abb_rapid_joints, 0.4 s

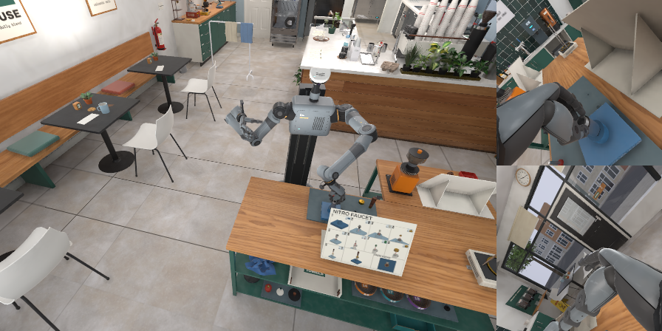R joints 4 31 57 119 -86 81 -118, 418 -365 515, 42 91 1, 90 -41 -10, 96, tips 17 -13 122, 29 106 123, 6 107 125, -18 107 121. L joints 92 39 -102 74 -104 89 -50, 599 149 136, 1 0 -100, -26 -97 -1, 18, tips 17 -29 124, 25 -63 125, 6 -64 124, -13 -42 58. Torso joints 680. Base. Camera 1649 -282 1315, -74 -8 -67, -11 99 0
T_ROB_R: MoveAbsJ [4.2,30.8,56.8,118.8,-85.9,80.7,-117.9], vmax, fine, tool0;
T_ROB_R: g_MoveTo 96.0;
T_ROB_R: Set_thumb [16.8,-12.7,121.9];
T_ROB_R: Set_index [29.1,106.0,123.5];
T_ROB_R: Set_middle [5.6,107.0,124.6];
T_ROB_R: Set_ring [-18.0,106.8,121.1];
T_ROB_L: MoveAbsJ [91.6,39.0,-102.3,73.9,-104.5,88.5,-49.7], vmax, fine, tool0;
T_ROB_L: g_MoveTo 18.0;
T_ROB_L: Set_thumb [16.8,-28.9,123.7];
T_ROB_L: Set_index [25.0,-63.2,124.9];
T_ROB_L: Set_middle [5.6,-63.8,123.9];
T_ROB_L: Set_ring [-13.4,-42.0,58.2];
Set_torso [679.9];
Set_base [0.0,0.0,0.0];

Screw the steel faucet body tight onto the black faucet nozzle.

T_ROB_R: MoveAbsJ [4.2,30.8,56.8,118.8,-86.0,80.7,-117.9], vmax, fine, tool0;
T_ROB_L: MoveAbsJ [95.5,53.7,-107.6,95.0,-119.4,60.8,-79.9], vmax, fine, tool0;
T_ROB_L: g_MoveTo 3.0;
T_ROB_L: Set_thumb [17.2,-36.8,121.5];
T_ROB_L: Set_index [25.0,-58.5,123.8];
T_ROB_L: Set_middle [5.6,-61.7,123.6];
T_ROB_L: Set_ring [-13.5,-43.2,56.5];
